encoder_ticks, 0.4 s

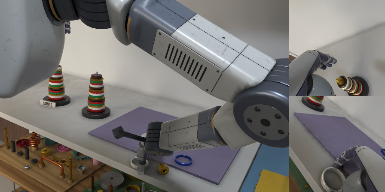R joints -49 60 -12 123 -37 -23 94, 295 -293 7, 21 19 -96, 97 7 23, 77, tips 16 12 109, 22 76 126, 4 131 118, -15 128 112, -33 115 95. L joints 83 31 -72 94 53 -85 58, 640 110 338, 0 0 -100, -100 0 0, 96, tips 15 12 123, 21 -106 124, 4 -106 125, -13 -107 122, -28 -104 102. Torso joints 802. Base. Camera -427 -375 468, 94 11 -32, 14 -99 7
1493,2730,1913,3449,1631,1788,3114,77,16,12,109,22,76,126,4,131,118,-15,128,112,-33,115,95,2996,2406,1227,3118,2654,1076,2711,96,15,12,123,21,-106,124,4,-106,125,-13,-107,122,-28,-104,102,802,0,0,2048

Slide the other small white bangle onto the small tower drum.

1484,2767,1922,3489,1666,1753,3109,74,15,12,109,22,72,126,4,131,119,-15,128,112,-33,115,94,2996,2406,1227,3117,2654,1076,2710,96,15,12,123,21,-106,124,4,-106,125,-13,-107,122,-28,-104,102,802,0,0,2048
